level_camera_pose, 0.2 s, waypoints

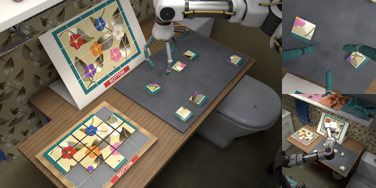R 93 794 872, 4 100 -4, -67 0 -74, 69, tips 0 -41 200, 36 21 200, -36 20 200. Base. Camera 859, 1 74 67, 100 -1 0
R523699468504600496433500426069t500500500i500500500m500500500 B500500500

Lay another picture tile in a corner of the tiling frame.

R537699482502600498432500427070
